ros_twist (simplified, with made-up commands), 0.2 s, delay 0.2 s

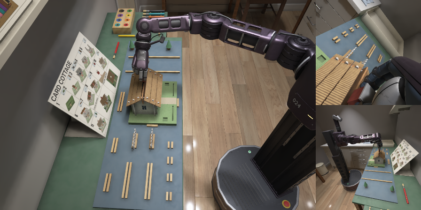R 555 -418 198, 12 -6 -99, 42 91 0, 19, tips 14 23 104, 20 54 106, 5 54 106, -8 35 47, -18 35 42. Base. Camera 709 240 877, -18 -58 -80, -93 36 -5

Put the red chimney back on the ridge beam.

twist: {linear: {x: -0.002, y: 0.001, z: 0.001}, angular: {x: 0.00, y: 0.00, z: 0.00}}
gripper: {position: 0.004}
thumb: {thumb_x: 0.000, thumb_y: 0.000, thumb_z: 0.000}
index: {index_x: 0.000, index_y: 0.000, index_z: 0.000}
middle: {middle_x: 0.000, middle_y: 0.000, middle_z: 0.000}
ring: {ring_x: 0.000, ring_y: 0.000, ring_z: 0.000}
little: {little_x: 0.000, little_y: 0.000, little_z: 0.000}
cmd_vel: {linear: {x: 0.000, y: 0.000}, angular: {z: 0.00}}
